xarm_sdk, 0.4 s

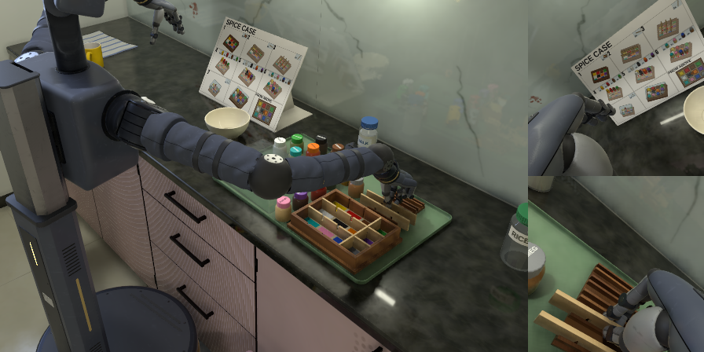R 520 -653 44, 0 -1 -100, 99 -17 1, 0, tips 14 38 125, 24 52 126, 6 54 125, -10 40 63, -21 40 56. L 479 149 333, 0 0 -100, -100 0 0, 96, tips 15 12 123, 21 -106 124, 4 -106 125, -13 -107 122, -28 -104 102. Base. Camera -621 -1148 960, 63 52 -57, 64 -77 0
right.set_servo_cartesian([519.7, -653.1, 43.8, 179.7, 0.3, 80.3])
right.set_gripper_position(0)
right.move_thumb(14.5, 38.2, 125.1)
right.move_index(23.8, 52.3, 126.2)
right.move_middle(5.6, 53.9, 124.8)
right.move_ring(-10.2, 40.0, 62.5)
right.move_little(-21.1, 40.2, 56.4)
left.set_servo_cartesian([479.3, 148.9, 333.5, 180.0, 0.0, -90.0])
left.set_gripper_position(850)
left.move_thumb(15.1, 12.0, 123.1)
left.move_index(21.1, -105.7, 124.2)
left.move_middle(4.0, -106.2, 125.3)
left.move_ring(-12.5, -106.9, 121.5)
left.move_little(-28.1, -104.4, 102.2)
base.move(0.0, 0.0, 0.0)

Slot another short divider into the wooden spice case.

right.set_servo_cartesian([516.2, -652.1, 73.5, 180.2, -0.1, 72.2])
right.move_thumb(16.5, 54.8, 119.2)
right.move_index(22.6, 47.1, 123.6)
right.move_middle(5.5, 49.2, 122.7)
right.move_ring(-10.1, 40.5, 58.3)
right.move_little(-21.1, 40.2, 53.4)
